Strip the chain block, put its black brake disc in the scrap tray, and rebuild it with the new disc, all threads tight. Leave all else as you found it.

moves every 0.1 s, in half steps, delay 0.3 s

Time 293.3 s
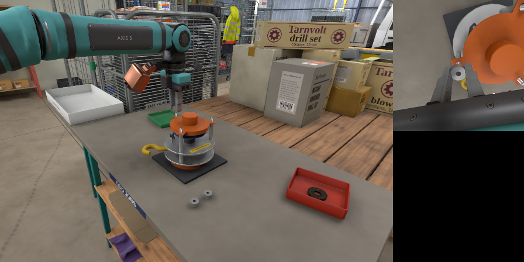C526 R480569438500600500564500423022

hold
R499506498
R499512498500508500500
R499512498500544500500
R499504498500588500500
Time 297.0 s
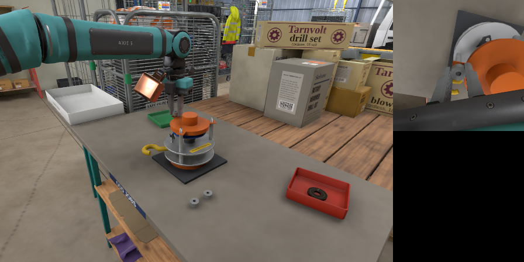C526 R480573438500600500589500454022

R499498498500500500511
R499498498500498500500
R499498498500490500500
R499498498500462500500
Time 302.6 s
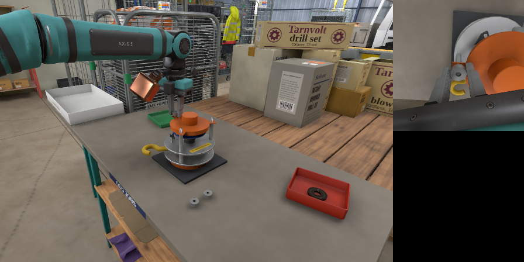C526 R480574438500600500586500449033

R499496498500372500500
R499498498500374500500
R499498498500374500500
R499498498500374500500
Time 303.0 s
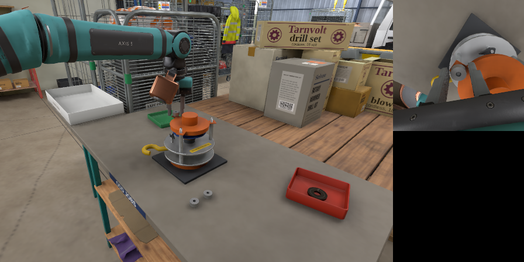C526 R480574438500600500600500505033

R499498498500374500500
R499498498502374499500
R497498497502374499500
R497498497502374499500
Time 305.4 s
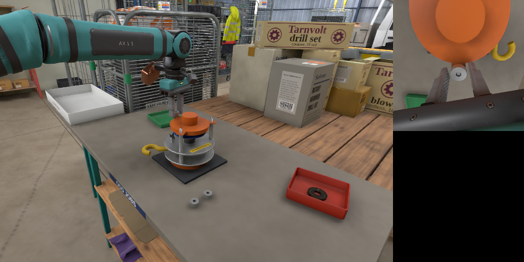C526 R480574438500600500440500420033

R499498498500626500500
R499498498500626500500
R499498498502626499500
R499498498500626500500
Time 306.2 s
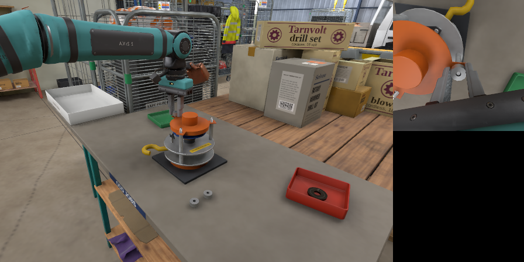C526 R480574438500600500418500558024

R499498498499626498500
R499498498499626498500
R499498498499626498500
R499498498500626500500
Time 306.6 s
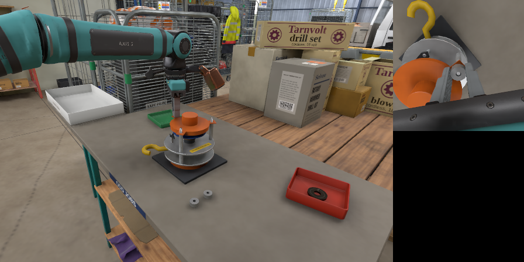C526 R480574438500600500485500599024

R499498498500626500500
R499498498500626500500
R499498498500626500500
R499498498500626500500
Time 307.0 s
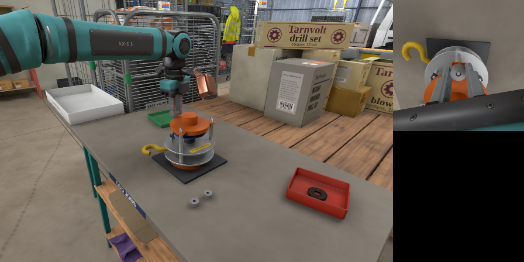C526 R480574438500600500561500579024

R499498498500626500500
R499498498500626500500
R499498498500618500500
R499498498500582500500
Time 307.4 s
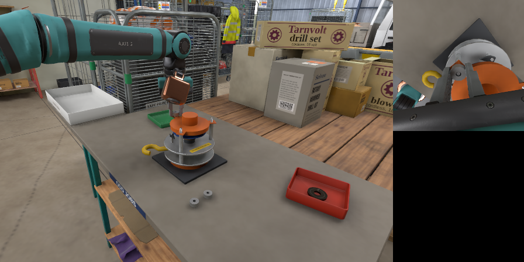C526 R480574438500600500599500511024

hold
hold
hold
hold
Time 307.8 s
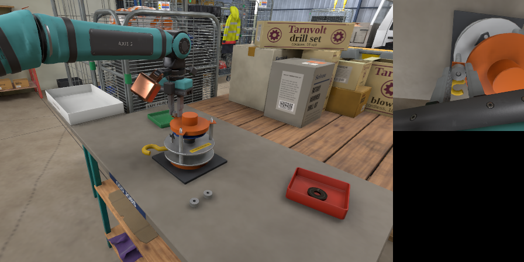C526 R480574438500600500586500448024

R499498498500494500510
R499498498500482500500
R499498498500444500500
R499498498500406500500
R499498498500378500500
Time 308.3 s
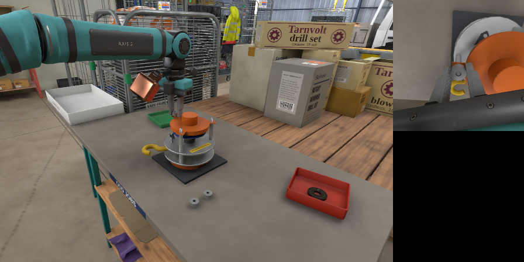C526 R480574438500600500586500449034

R499498498500370500500
R499498498500370500500
R500498497500370500500
R499496498500370500500
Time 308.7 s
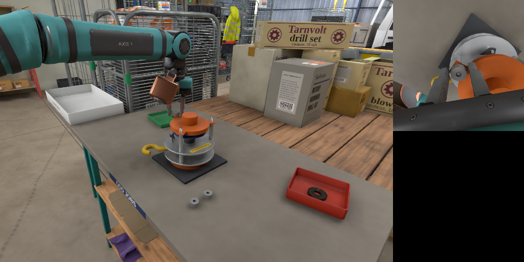C526 R480574438500600500600500506034

R499496498500370500500
R499498498502370499500
R499498498502370499500
R497498497502370499500
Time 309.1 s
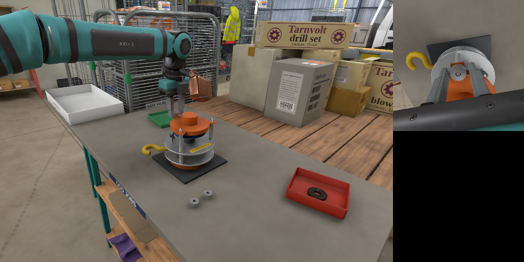C526 R480574438499600500563501578034

R497498497502370499500
R500498497500370500500
R500498497500370500500
R499496498500370500500
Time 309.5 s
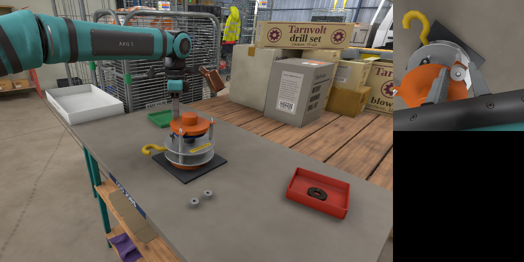C526 R480574438500600500485500599034

R499498498501370502500
R499496498501370502500
R500498497501370502500
R499498498500370500500
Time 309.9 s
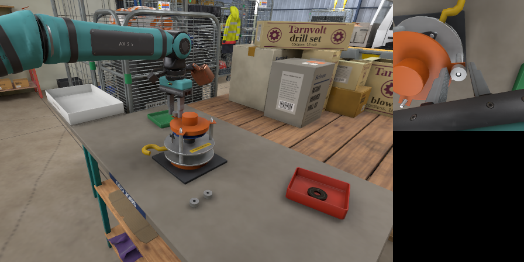C526 R480574438500600499417501555034

R499498498500370500500
R499498498501370502500
R500496497501372502500
R500496497501376502500
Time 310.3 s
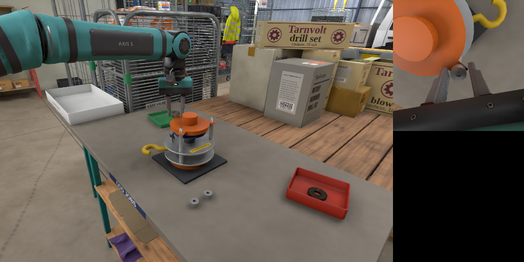C526 R480574438500600499403500476034

R499498498500410500500
R499498498500452500479
R499498498500490500500
R499496498500514500500
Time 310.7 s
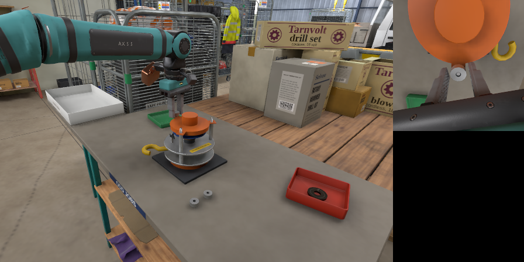C526 R480574438500600500450500413034

R499496498500552500500
R499496498500592500500
R499498498500618500500
R499498498500626500500
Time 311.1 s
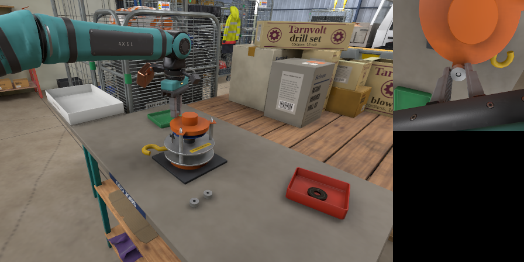C526 R480574438500600500456500410023

R499498498500628500500
R499498498500628500500
R499498498500628500500
R499496498500626500500
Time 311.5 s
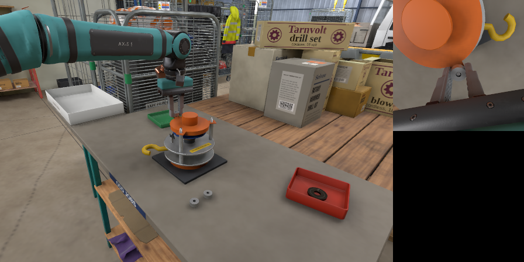C526 R480574438500600500407500462023

R499496498500626500500
R499496498500626500500
R499496498500628500500
R499496498500628500500
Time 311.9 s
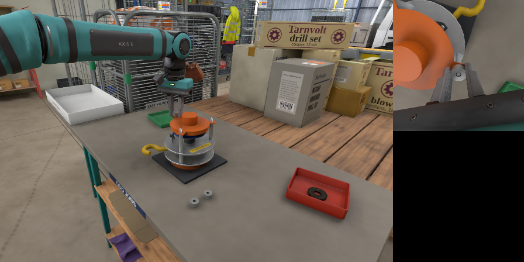C526 R480574438500600500409500542023

R499498498500628500500
R499498498500628500500
R499498498500628500500
R499496498500626500500
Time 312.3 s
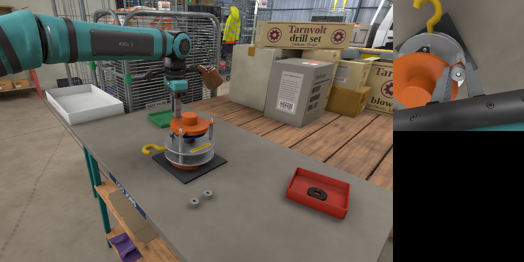C526 R480574438500600500468500595023

R499496498500616500500
R499496498500578500500
hold
hold
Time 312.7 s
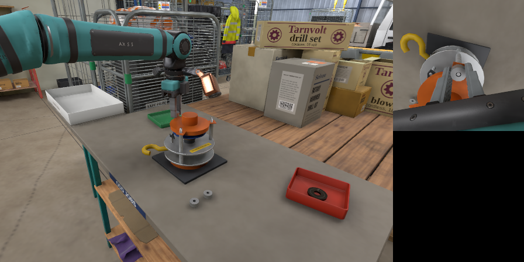C526 R480574438500600500547500588023

hold
R500496497500506500500
R500496497500528500500
R500496497500554500500
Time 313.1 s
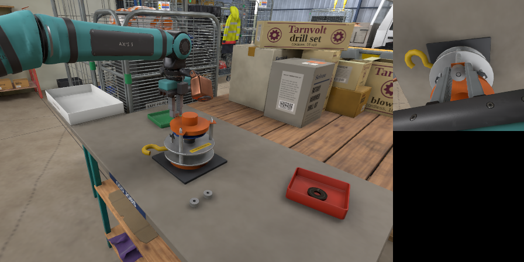C526 R480574438500600500567500575023

R499496498500570500500
R499496498500572500500
R499496498500552500500
hold
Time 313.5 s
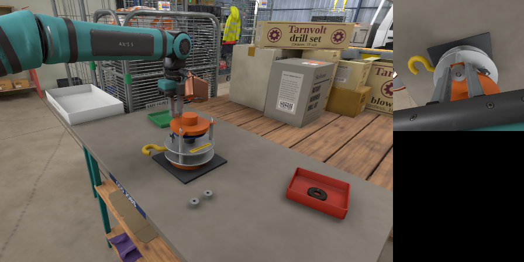C526 R480574438500600500580500559023

hold
hold
R500496497500506500517
hold
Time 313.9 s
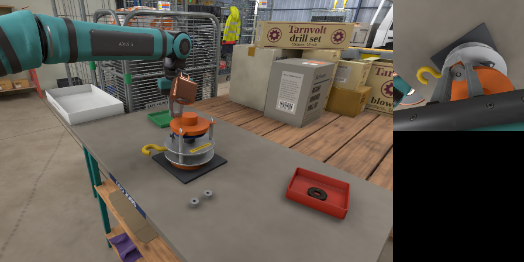C526 R480574438500600500593500537023

hold
hold
R499496498
R499476498
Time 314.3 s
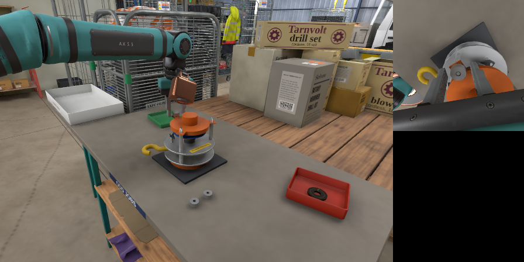C526 R480574438500600500594500535040

R499454496
R506440482
R513442466
R525458440
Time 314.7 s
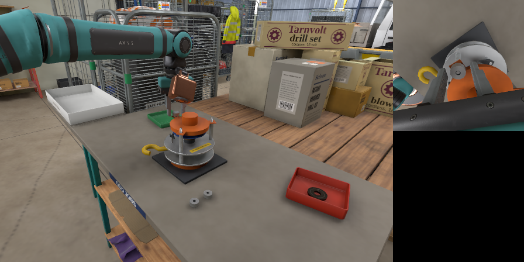C526 R480572438500600500594500534040

R536472418
R545490392500496500500
R554504377499488498500
R556514373499462498500
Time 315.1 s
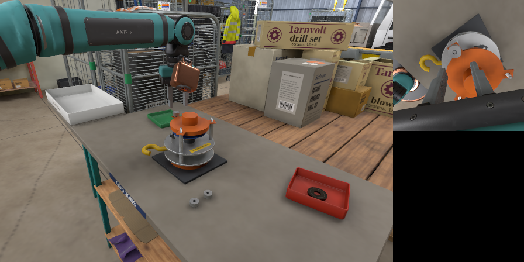C526 R483563431500600500594500534040

R553522380499434498500
R547530391500416500500
R543536399499410498500
R538544408499410498500
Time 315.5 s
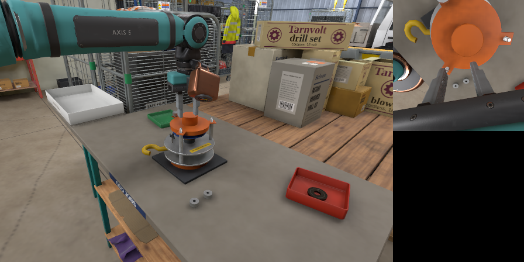C526 R493564409500600500588500547040

R536550418499408498500
R530556430499410498500
R525562440499410498500
R520568449500410497500
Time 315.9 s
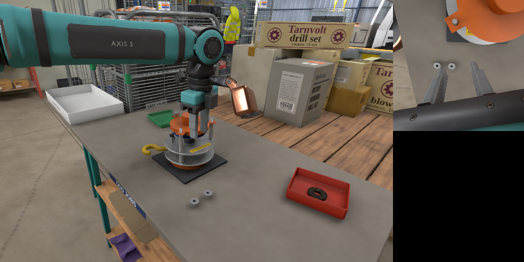C526 R501571391499600500549500587040

R517574457502410499500
R512580467502410499500
R508582475500412500500
R504574486499422498500
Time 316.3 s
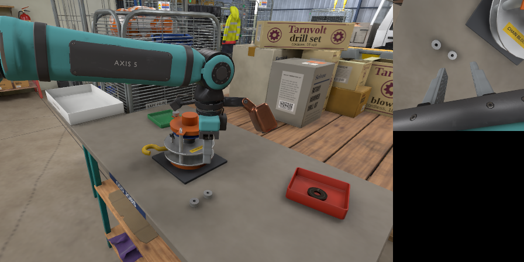C526 R506583381500600500494500600040

R502560493500436500500
R499536498500462500500
hold
R497500500
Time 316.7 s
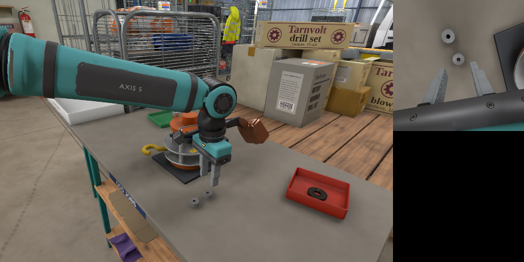C526 R507598377500600500444500583040

hold
hold
hold
hold
hold
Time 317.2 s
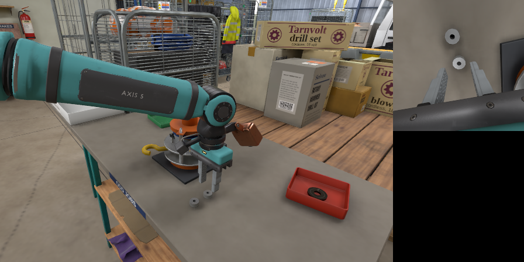C526 R507601376500600500434500576040

R497496500
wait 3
R497522500
R497546500
R498556501
R498544501
R497522500
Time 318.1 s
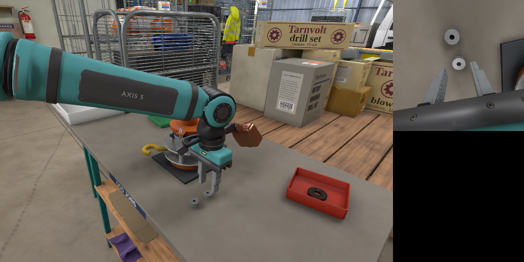C526 R507603376500600500435500576040

hold
R497500500
hold
R498498501502500499460
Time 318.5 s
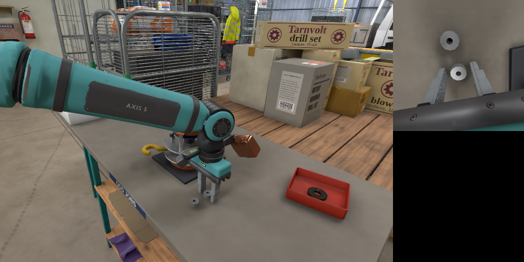C526 R507611377500600500435500576040

hold
hold
hold
hold
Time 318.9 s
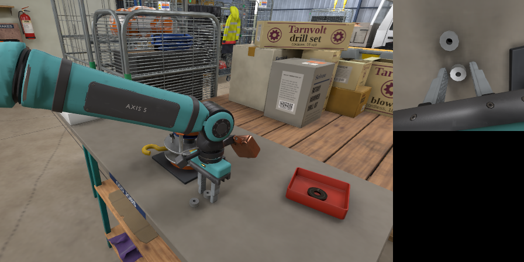C526 R507611377500600500435500576027

hold
R497472500
R498446501
R499422508
R500416518500498500500
R500412531498488501500
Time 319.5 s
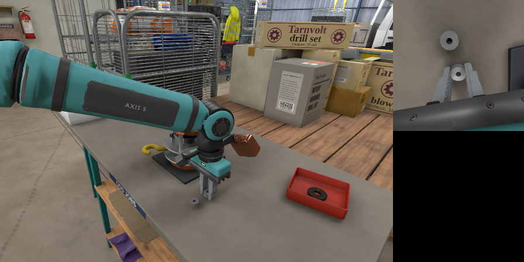C526 R507609377500600500435500576022

R501414541498470501500
R501418551500432500500
R502424556500398500500
R501430564500374500500
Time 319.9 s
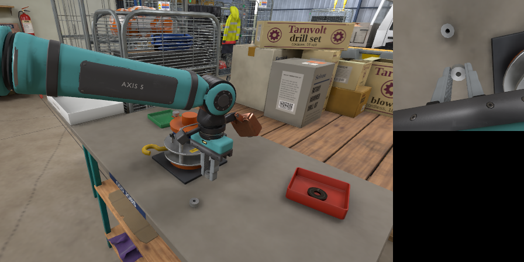C526 R508594381500600500431500573022

R502436568500368500500
R503444573501366502500
R503448576501366502500
R504452580501366502500
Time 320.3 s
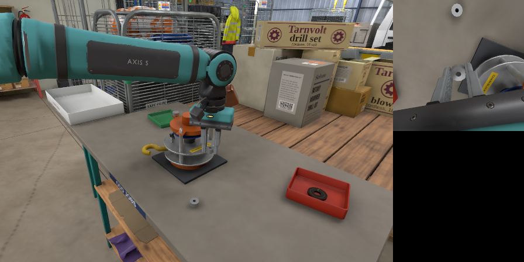C526 R508580391501600499401501517022

R504454583500366500500
R505458584500366500500
R505464584498366501500
R504474583498366501500
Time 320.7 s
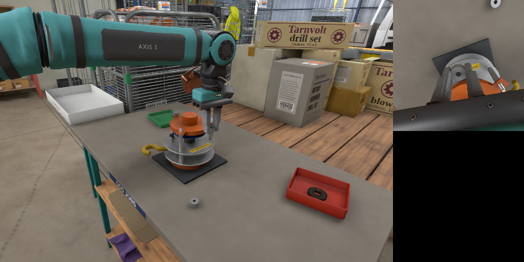C526 R509571406500600500423500436022

R503486578500370500500
R501506557500384500500
R500520534500404500500
R499520514500440500500
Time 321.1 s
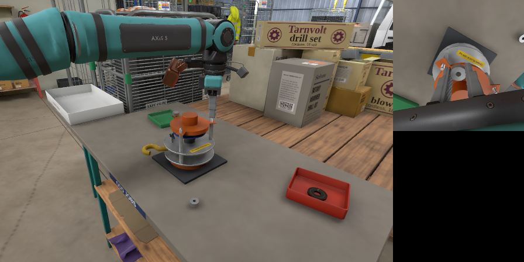C526 R511565421500600500498500400022

hold
hold
hold
R499508498
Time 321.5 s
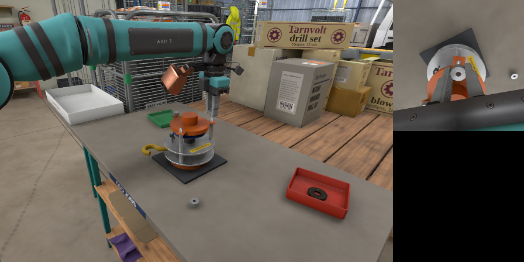C526 R511568428500600500550500413022

R499518498
R499518498
hold
hold
R499496498
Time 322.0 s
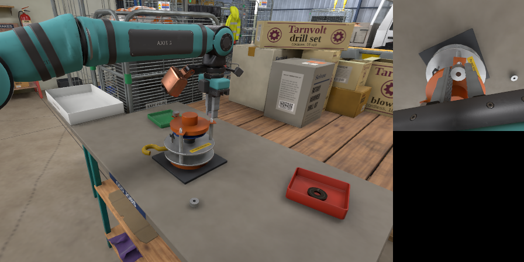C526 R511570428500600500550500414022

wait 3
R499506498
R499512498500508500500
R499512498500544500500
R497504500500588500500
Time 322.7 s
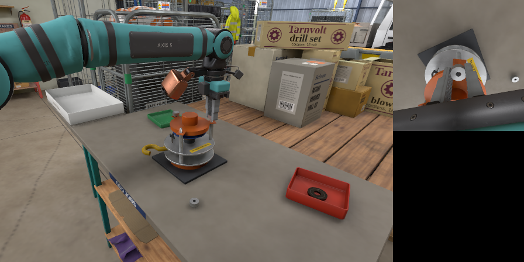C526 R511571427500600500550500414022

R497500500500616500500
R497500500500626500500
R497500500502628499500
R497500500502628499500
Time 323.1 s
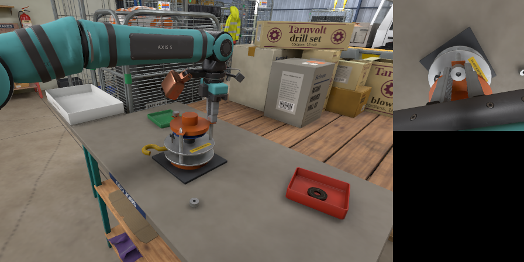C526 R511573427500600500528500404022

R499500498500628500500
R499500498500628500500
R499500498500628500500
R499500498500628500500
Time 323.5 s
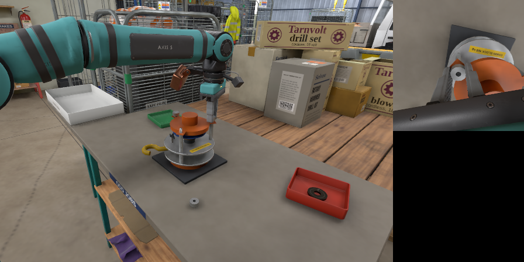C526 R511573427500600500450500414022

R497500500500628500500
R499500498499626498500
R499500498499626498500
R499500498500626500500
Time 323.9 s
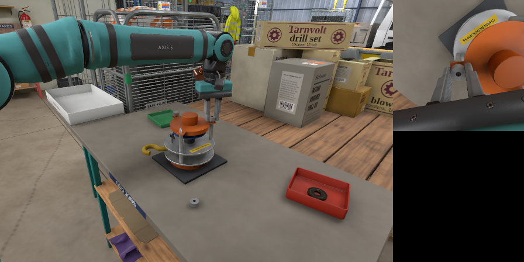C526 R511573428500600500403500477022

R499500498500628500500
R499500498499628498500
R497500500499628498500
R497498500500626500500
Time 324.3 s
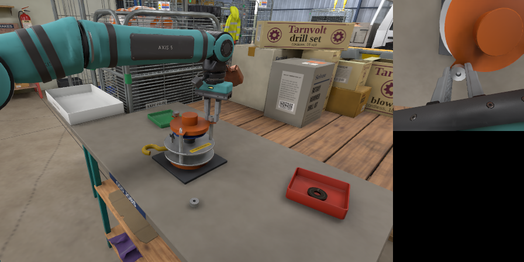C526 R511573427500600500416500555022

R497498500500626500500
R499498498500626500500
R499498498500628500500
R497498500500628500500
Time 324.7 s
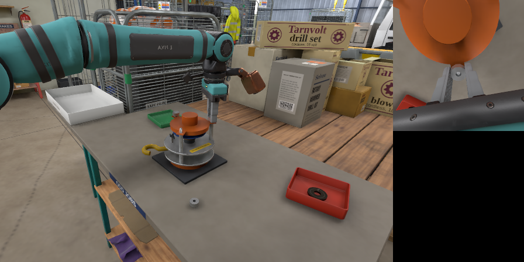C526 R511573427500600500482500598022

R497498500500628500500
R497498500500626500500
R497498500500626500500
R497498500500626500500
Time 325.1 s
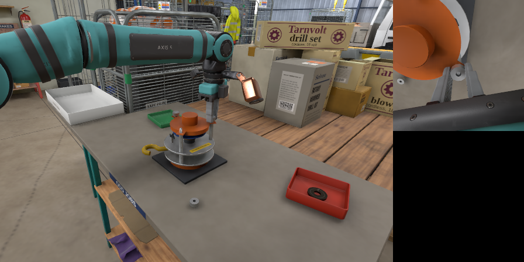C526 R511573427500600500559500580022

R497498500500628500500
R497498500500628500500
R497498500500626500500
R497498500500598500500
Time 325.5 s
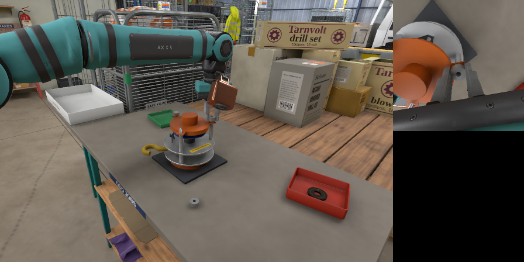C526 R511573427500600500599500513022

R497496500500554500500
R497496500500518500500
hold
hold
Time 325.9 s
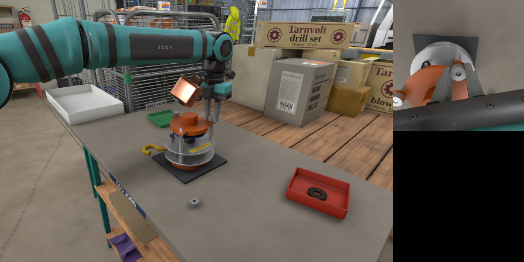C526 R511574427500600500580500440022

R497496500500494500511
R497496500500482500500
R497496500500444500500
R499498498500406500500
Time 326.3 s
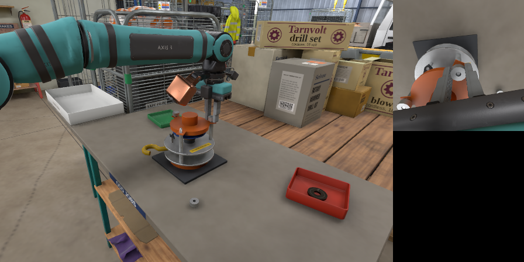C526 R511574427500600500574500433022

R499498498500380500500
R499498498500372500500
R499498498500372500500
R499498498500372500500
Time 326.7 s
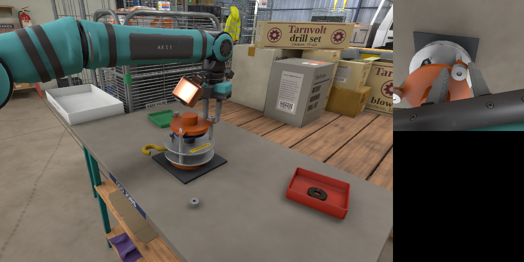C526 R511573428500600500591500458033

R499498498500372500500
R499496498500372500500
R499496498502372499500
R497496500502372499500
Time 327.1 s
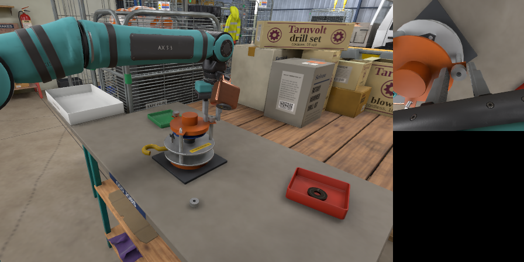C526 R511573427500600500593500538033

R497498500502372499500
R499498498500372500500
R499498498500374500500
R499498498502374499500
